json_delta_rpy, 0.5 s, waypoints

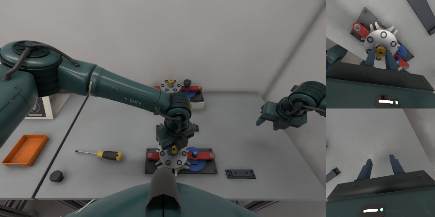R 460 -398 118, 29 -13 -95, -38 -93 1, 50. L 369 -37 96, 0 0 -100, 47 -88 0, 27. Base. Head 0 46. Camera 110 0 567, 70 0 -72, 0 -100 0

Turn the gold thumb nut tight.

{"right": {"position": {"x": -0.1, "y": 0.0, "z": -0.2}}, "left": {"position": {"x": -0.1, "y": 0.6, "z": -0.1}, "rotation": {"roll": 0.0, "pitch": 0.0, "yaw": -60.7}, "grip": 0.00}, "head": {"pan": 0.1, "tilt": -0.1}}
